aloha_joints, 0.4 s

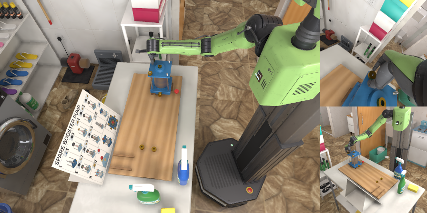R joints 17 38 82 -101 91, 460 -529 212, 5 0 -100, -21 -98 -1, 20, tips 15 23 124, 15 72 126, 7 44 74, -10 40 66. Torso joints 909. Base. Camera 532 426 1169, -5 -54 -84, -98 19 -7
[0.300, 0.672, 1.434, -1.758, 1.588, 0.21, 0.015, 0.023, 0.124, 0.015, 0.072, 0.126, 0.007, 0.044, 0.074, -0.010, 0.040, 0.066, 0.909, 0.000, 0.000, 0.000]

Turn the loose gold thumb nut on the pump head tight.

[0.305, 0.677, 1.421, -1.738, 1.483, 0.20, 0.015, 0.023, 0.124, 0.015, 0.071, 0.126, 0.007, 0.044, 0.074, -0.010, 0.040, 0.066, 0.909, 0.000, 0.000, 0.000]
